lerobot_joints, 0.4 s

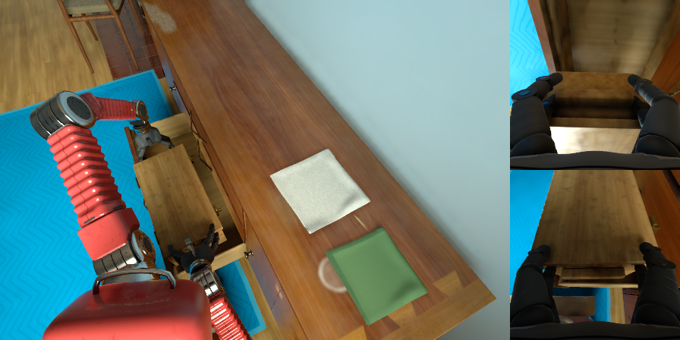R joints 51 -12 -81 115 22 -77 94, 255 319 579, 1 77 -64, 100 3 6, 126, tips 18 -74 146, 18 74 147, -18 74 147, -18 -74 147. L joints 37 117 -77 83 -26 49 -60, 238 737 535, 5 -17 -98, 100 4 5, 95, tips 18 56 146, 18 -56 147, -18 -64 146, -18 65 145. Torso joints 102. Camera 315 -26 1489, 22 48 -85, 90 -43 0
{"right_j1.pos": 50.8, "right_j2.pos": -11.7, "right_j3.pos": -80.8, "right_j4.pos": 114.5, "right_j5.pos": 22.4, "right_j6.pos": -76.7, "right_j7.pos": 94.0, "right_grip.pos": 100, "right_thumb_x.pos": 18.4, "right_thumb_y.pos": -73.8, "right_thumb_z.pos": 146.4, "right_index_x.pos": 18.4, "right_index_y.pos": 73.7, "right_index_z.pos": 146.6, "right_middle_x.pos": -18.4, "right_middle_y.pos": 73.6, "right_middle_z.pos": 146.8, "right_ring_x.pos": -18.4, "right_ring_y.pos": -74.1, "right_ring_z.pos": 146.7, "left_j1.pos": 36.8, "left_j2.pos": 117.1, "left_j3.pos": -77.2, "left_j4.pos": 83.1, "left_j5.pos": -26.3, "left_j6.pos": 48.8, "left_j7.pos": -60.3, "left_grip.pos": 76, "left_thumb_x.pos": 18.5, "left_thumb_y.pos": 55.8, "left_thumb_z.pos": 146.5, "left_index_x.pos": 18.4, "left_index_y.pos": -55.7, "left_index_z.pos": 146.7, "left_middle_x.pos": -18.4, "left_middle_y.pos": -64.4, "left_middle_z.pos": 145.5, "left_ring_x.pos": -18.4, "left_ring_y.pos": 64.7, "left_ring_z.pos": 145.2, "t1.pos": 102.1}

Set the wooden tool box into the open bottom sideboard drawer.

{"right_j1.pos": 48.1, "right_j2.pos": -11.7, "right_j3.pos": -86.2, "right_j4.pos": 113.8, "right_j5.pos": 12.4, "right_j6.pos": -72.9, "right_j7.pos": 95.3, "right_grip.pos": 100, "right_thumb_x.pos": 18.4, "right_thumb_y.pos": -73.6, "right_thumb_z.pos": 146.3, "right_index_x.pos": 18.4, "right_index_y.pos": 73.7, "right_index_z.pos": 146.5, "right_middle_x.pos": -18.4, "right_middle_y.pos": 55.2, "right_middle_z.pos": 152.3, "right_ring_x.pos": -18.4, "right_ring_y.pos": -54.1, "right_ring_z.pos": 152.6, "left_j1.pos": 42.1, "left_j2.pos": 114.9, "left_j3.pos": -82.1, "left_j4.pos": 83.6, "left_j5.pos": -22.9, "left_j6.pos": 47.4, "left_j7.pos": -66.9, "left_grip.pos": 76, "left_thumb_x.pos": 18.5, "left_thumb_y.pos": 55.4, "left_thumb_z.pos": 146.8, "left_index_x.pos": 18.4, "left_index_y.pos": -55.6, "left_index_z.pos": 146.9, "left_middle_x.pos": -18.4, "left_middle_y.pos": -14.8, "left_middle_z.pos": 142.9, "left_ring_x.pos": -18.4, "left_ring_y.pos": 14.9, "left_ring_z.pos": 142.3, "t1.pos": 102.8}
